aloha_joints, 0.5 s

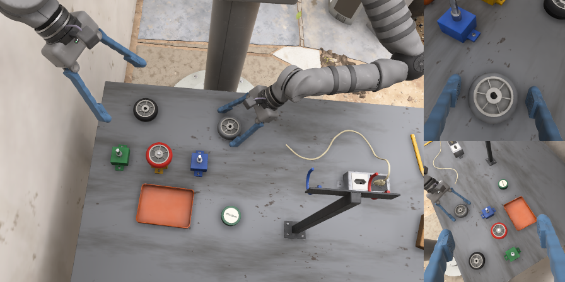R joints 152 -17 134 110 -81 -106 84, 481 -268 408, 25 55 -80, 91 -41 0, 124. L joints 47 42 -79 126 -150 62 -6, 390 -9 25, 20 -61 -77, -95 -32 0, 99. Camera 855 -126 1130, -35 5 -93, -2 100 7
[0.818, 0.739, -1.381, 2.201, -2.616, 1.090, -0.106, 0.80, 2.652, -0.298, 2.330, 1.913, -1.410, -1.847, 1.475, 1.00]

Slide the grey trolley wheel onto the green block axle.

[0.816, 0.737, -1.382, 2.198, -2.619, 1.088, -0.106, 0.48, 2.652, -0.298, 2.330, 1.913, -1.410, -1.847, 1.475, 1.00]
